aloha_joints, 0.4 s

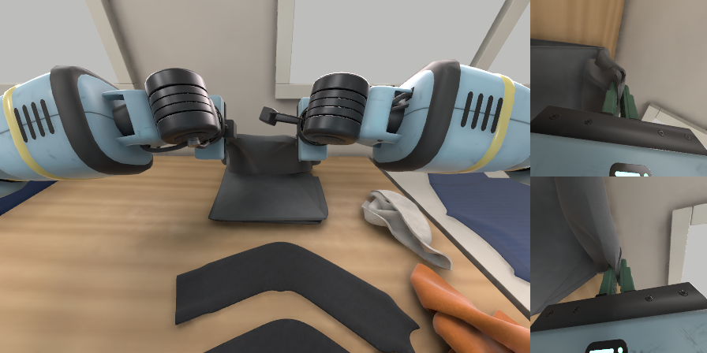R joints 143 28 -88 104 49 -82 -12, 666 -88 974, 85 1 -53, 53 1 85, 7. L joints 138 29 -81 105 -134 85 -16, 663 100 978, 85 -1 -53, 53 -1 85, 8. Torso joints 229. Base. Head 0 34. Camera 256 0 1145, 82 0 -57, 0 -100 0
[2.410, 0.512, -1.420, 1.839, -2.334, 1.488, -0.278, 0.07, 2.496, 0.483, -1.540, 1.812, 0.851, -1.423, -0.210, 0.06, 0.229, 0.000, 0.000, 0.000, -0.001, 0.601]

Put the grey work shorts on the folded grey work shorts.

[2.390, 0.533, -1.434, 1.934, -2.369, 1.526, -0.221, 0.07, 2.475, 0.507, -1.549, 1.908, 0.812, -1.459, -0.146, 0.04, 0.229, 0.000, 0.000, 0.000, -0.001, 0.601]
